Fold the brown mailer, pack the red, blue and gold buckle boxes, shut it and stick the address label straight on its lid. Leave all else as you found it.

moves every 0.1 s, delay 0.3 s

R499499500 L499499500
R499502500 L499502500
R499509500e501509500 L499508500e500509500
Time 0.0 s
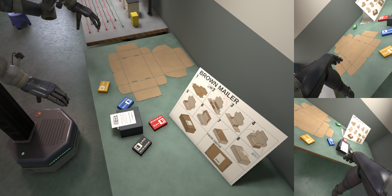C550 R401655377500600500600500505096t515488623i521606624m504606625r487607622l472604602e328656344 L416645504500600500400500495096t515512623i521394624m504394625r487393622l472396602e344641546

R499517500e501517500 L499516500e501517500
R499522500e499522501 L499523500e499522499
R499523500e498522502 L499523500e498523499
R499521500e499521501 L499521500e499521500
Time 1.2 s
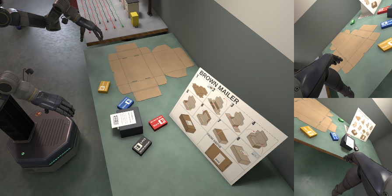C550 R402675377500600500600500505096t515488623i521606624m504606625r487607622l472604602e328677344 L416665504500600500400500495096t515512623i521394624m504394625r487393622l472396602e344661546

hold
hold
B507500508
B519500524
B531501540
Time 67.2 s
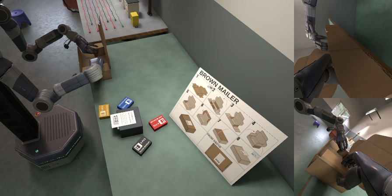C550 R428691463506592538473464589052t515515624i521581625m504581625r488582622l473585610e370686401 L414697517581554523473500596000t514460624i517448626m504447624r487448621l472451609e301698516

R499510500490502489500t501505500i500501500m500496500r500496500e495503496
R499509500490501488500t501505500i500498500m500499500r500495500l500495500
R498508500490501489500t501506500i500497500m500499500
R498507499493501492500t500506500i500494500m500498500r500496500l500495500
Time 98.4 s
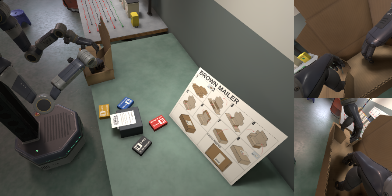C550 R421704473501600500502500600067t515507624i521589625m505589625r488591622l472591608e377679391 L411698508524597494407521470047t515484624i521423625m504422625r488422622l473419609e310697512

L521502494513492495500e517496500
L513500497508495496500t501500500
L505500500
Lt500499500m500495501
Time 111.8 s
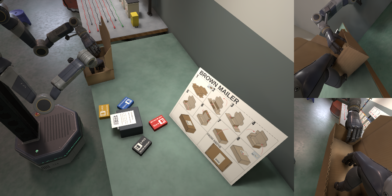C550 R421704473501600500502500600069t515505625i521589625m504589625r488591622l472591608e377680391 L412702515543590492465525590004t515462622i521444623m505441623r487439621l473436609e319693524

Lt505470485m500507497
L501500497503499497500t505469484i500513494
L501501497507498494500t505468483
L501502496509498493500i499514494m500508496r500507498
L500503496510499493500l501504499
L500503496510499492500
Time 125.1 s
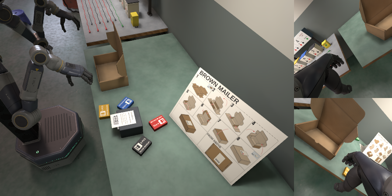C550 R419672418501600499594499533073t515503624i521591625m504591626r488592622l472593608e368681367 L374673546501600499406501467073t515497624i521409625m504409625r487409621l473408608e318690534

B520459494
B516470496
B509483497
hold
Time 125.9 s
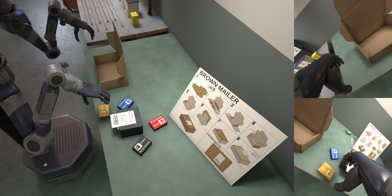C550 R441673392500600500595500531073t515503624i521591625m504591626r488592622l472593608e386681345 L400673520500600500405500470073t515497624i521409625m504409625r487409621l473408608e340690513

hold
hold
hold
R518500499500508500500
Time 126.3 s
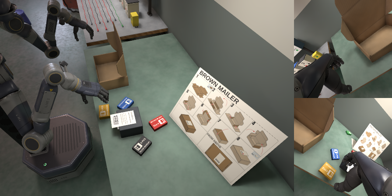C550 R441673392500600500595500531073t515503624i521591625m504591626r488592622l472593608e386681345 L400673521500600500405500470073t515497624i521409625m504409625r487409621l473408608e340690514

R537501497500516500500
R544502497500519500500
R544502497500519499500
R544501497500519499500e524485506
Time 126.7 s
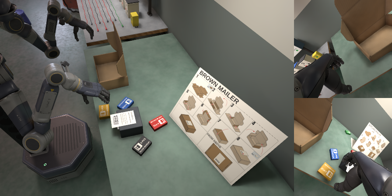C550 R446673392500600500597500523073t515503624i521591625m504591626r488592622l472593608e390679346 L400673521500600500405500470073t515497624i521409625m504409625r487409621l473408608e340690514

R543501497500519499500e525483508
R543501497500519499500e525484511
R543501497500519499500e525483514
R544501497500519499500e525481516
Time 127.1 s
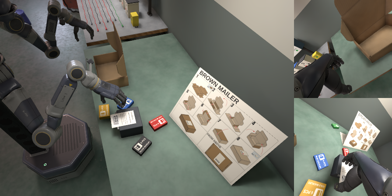C550 R466674391500600500600500494073t515503624i521591625m504591626r488592622l472593608e401673349 L400673521500600500405500470073t515497624i521409625m504409625r487409621l473408608e340690513

R544502497500519499500e525480518
R543501497500520499500e525478521
R543501497500520499500e524476524
R543502496500519499500e523473526
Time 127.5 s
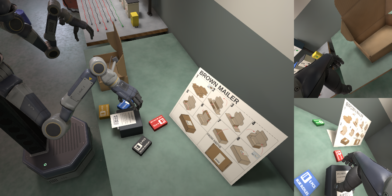C550 R486675389499600500594500465073t515503624i521591625m504591626r488592622l472593608e412664356 L400673521500600500405500470073t515497624i521409625m504409625r487409621l473408608e340690514

R540505495500519499500
R532512493500519499500
R524521489500519499500
R516530485500519499500
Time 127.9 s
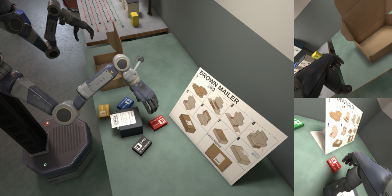C550 R505677388499600500580501439073t515503624i521591625m504591626r488592622l472593608e423653367 L400673521500600500405500470073t515497624i521409625m504409625r487409621l473408608e340690514

R509534484500518499500
R503522489500511499500
R500506496
hold
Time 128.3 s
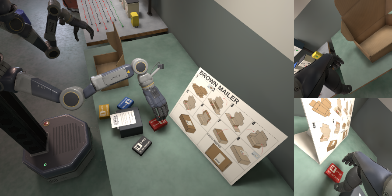C550 R515687383499600500559500419073t515503624i521591625m504591626r488592622l472593608e426647377 L400673521500600500405500470073t515497624i521409625m504409625r487409621l473408608e340690514

hold
R498515500t500503500i500497500m500497500r500497500l500497501
R498530500t500505500m500499499
R498530500t500502500m500498500
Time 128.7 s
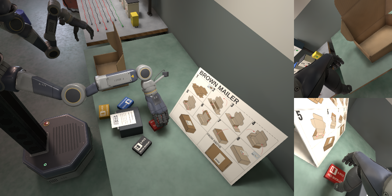C550 R516691381500600500554500416073t515503624i521591625m504591626r488592622l472593608e426647378 L400673521500600500405500470073t515497624i521409625m504409625r487409621l473408608e340690514

R499521499t500504500i500497500m500498500
R498510500t500499500i500500501m500499500
R498502500t500499500i500501500
Ri500501500
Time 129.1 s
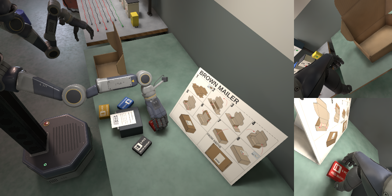C550 R516702381500600500554500416067t515506624i521588625m504589625r488589622l473590609e425650380 L400673521500600500405500470073t515497624i521409625m504409625r487409621l473408608e340690514

Rt500504500i500497500m500496500r500496500l500495500
Rt500512500i500489500m500488500r500488500l500488500
Rt500512500i500488500m500488500r500488500
Rt500502500i500499500m501500500r500495500l500497500
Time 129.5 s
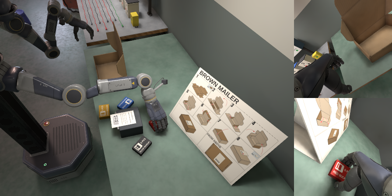C550 R516704381500600500554500416067t515506624i521588625m504588625r488589622l473590609e425651380 L400673521500600500405500470073t515497624i521409625m504409625r487409621l473408608e340690514

Rt500506500i500501500m500502500l500501500
Rt500512499i500498500m500500499r500499500
R498496500t500512498i500495499
R498481501t500513498i500492499m500495499l500498500
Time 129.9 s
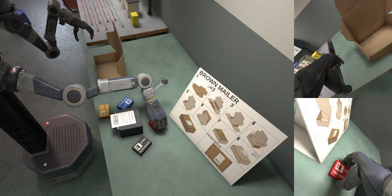C550 R516704381500600500554500416053t515512625i521581626m504581625r487579622l473579609e425651380 L400673521500600500405500470073t515497624i521409625m504409625r487409621l473408608e340690514

R497464502i500491499m500494500r500497499l500497500
R495457506
R493458510m500496500
R492459513i500493499e505484500
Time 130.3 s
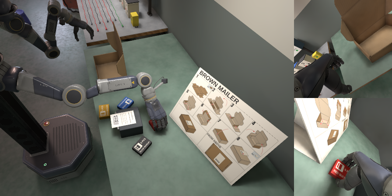C550 R516698382500600500554500416050t516515624i521581625m504581625r487580622l473579609e426649379 L400673521500600500405500470073t515497624i521409625m504409625r487409621l473408608e340690514

R493462514
R495477508
R497493503
hold
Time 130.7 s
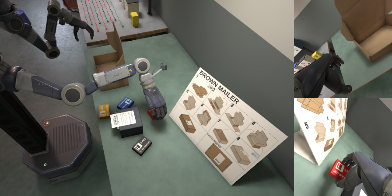C550 R514680386500600500554500416050t516515624i521580625m504580625r487579621l473577609e427644378 L400673521500600500405500470073t515497624i521409625m504409625r487409621l473408608e340690514

hold
hold
R483499506500494500500
R467500513500489500500
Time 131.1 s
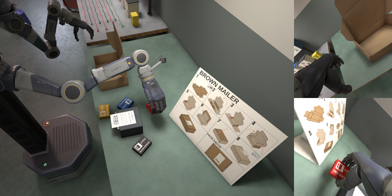C550 R513677388500600500554500416050t516515624i521580625m504580625r487579621l473577609e427643378 L400673521500600500405500470073t515497624i521409625m504409625r487409621l473408608e340690513

R459501515500488500500
R454501517500486500500
R451502518500484501500
R451501519500484501500e483524486
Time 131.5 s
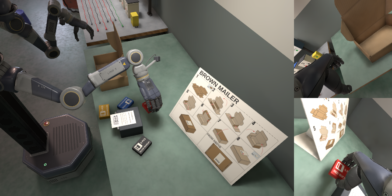C550 R504677391500600500563500422050t516515624i521580625m504580625r487579621l473577609e423654371 L400673521500600500405500470073t515497624i521409625m504409625r487409621l473408608e340690514

R451501519500485501500e484520488
R450502519500485501500e483520492
R450502519500484501500e484519495
R450501520500484501500e486515494
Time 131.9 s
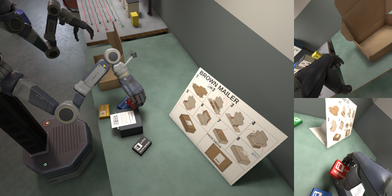C550 R483677400501600500579499439050t516515624i521580625m504580625r487579621l473577609e415666364 L400673521500600500405500470073t515497624i521409625m504409625r487409621l473408608e340690514

R451501520500484500500t499513498e494499483
R452501520500484500500e502484474
R453502522500484501500e507480481
R458501529500484502500e511483497
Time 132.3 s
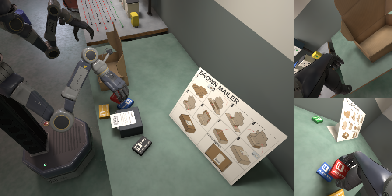C550 R461678409501600500591499459050t516515624i521580625m504580625r487579621l473577609e409671360 L400673521500600500405500470073t515497624i521409625m504409625r487409621l473408608e340690514

R466499538500484501500e518482510
R475498545500484501500e525473518
R484498549500484501500e528465522
R491499550500484501500e524467526
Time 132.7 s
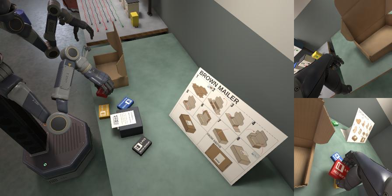C550 R442679420501600500598499482050t515515624i521580625m504580625r487579621l473577609e414663357 L400673521500600500405500470073t515497624i521409625m504409625r487409621l473408608e340690513

R499501550500484500500e516479528
R510504549501484500500e509490527
R516510545501485500500e505496522
R518519539501486500500e500505518
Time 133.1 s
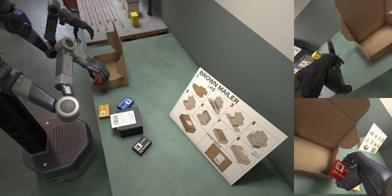C550 R437679442500600499600500507050t515515624i521580625m504580625r487579621l473577609e424650368 L400673521500600500405500470073t515497624i521409625m504409625r487409621l473408608e340690514

R516530529501490500500e494518512
R511542514e491523504
R507544504e490521498
R504534499501500499500e492516496
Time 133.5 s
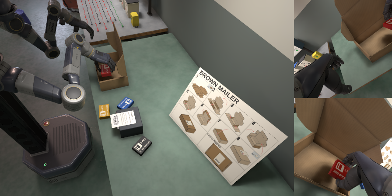C550 R443685461500600499596501528050t515515624i521580625m504580625r487579621l473577609e424652377 L400673521500600500405500470073t515497624i521409625m504409625r487409621l473408608e340690514

R501521498t499507499i500496500m500498499r500499500
R499509499t500501500i500499500m500499500r500499500
Rt500499500i500501500m500501500r500501500l500502500
Rt500498500i500503500m500503500r500503500l500503500
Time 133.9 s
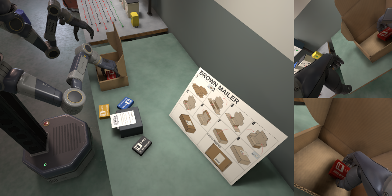C550 R446702463500600500595500531050t515515624i521580625m504580625r487579621l473577609e421659376 L400673521500600500405500470073t515497624i521409625m504409625r487409621l473408608e340690514

Rt500497500i500504500m500504500r500505500l500505500
Rt500493500i500507500m500507500r500507500l500509500
Ri500505500r500506500
hold
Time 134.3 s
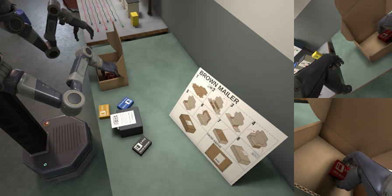C550 R446703463500600500595500530055t515512624i521582625m504582625r487581621l473579609e421659376 L400673521500600500405500470073t515497624i521409625m504409625r487409621l473408608e340690514

hold
hold
hold
hold
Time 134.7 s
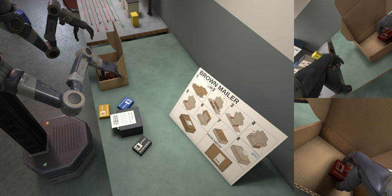C550 R446703463500600500595500530067t515506624i521588625m504588625r487588621l472588609e421659376 L400673521500600500405500470073t515497624i521409625m504409625r487409621l473408608e340690514

hold
hold
R500499499
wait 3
R497476499t500493500i500507500m500507500r500507500l500508498
R495453496t500485500i500515500m500515500r501512500l500514494e510480502
R490449488500497500500t500483499i500514500m500517500r501514500l500515494e509478494
R486456478500495500500e505483483
R483470465500492500500i500504499r500507500
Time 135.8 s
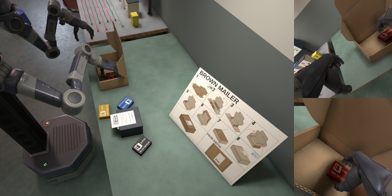C550 R445693462500600500595500530082t515498625i521596626m504595626r487595622l472595607e423655376 L400673521500600500405500470073t515497624i521409625m504409625r487409621l473408608e340690514

R482484454499488500500
R487492448499486500500
R494497446500486501500e469507438
R504500447500487501500e462506438
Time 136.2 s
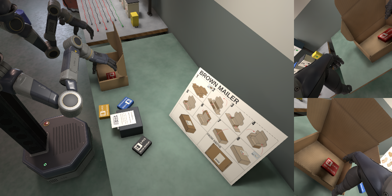C550 R438679448501600500591499542096t515488623i521605625m504606625r488606622l472604602e422652362 L400673521500600500405500470073t515497624i521409625m504409625r487409621l473408608e340690514

R514502449500487500500e459504447
R525507455500486500500e462504461
R534512463500486500500e472503476
R542516476499487500500
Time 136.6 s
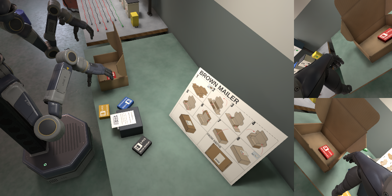C550 R440679425501600500580499560096t515488623i521606624m504606625r488607622l472604602e406654336 L400673521500600500405500470073t515497624i521409625m504409625r487409621l473408608e340690514

R547520486499487500500
R549521491500487500500
R545519492500488499500
R527511495500492499500
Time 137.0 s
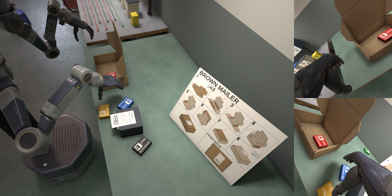C550 R458686413499600500566500575096t515488623i521606624m504606625r488607622l472604602e400655331 L400673521500600500405500470073t515497624i521409625m504409625r487409621l473408608e340690513

hold
R499499500
hold
hold
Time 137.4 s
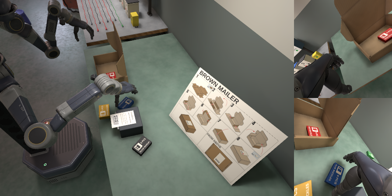C550 R471691411499600500556500583096t515488623i521606624m504606625r488607622l472604602e404656335 L400673521500600500405500470073t515497624i521409625m504409625r487409621l473408608e340690513

hold
hold
hold
R499500501
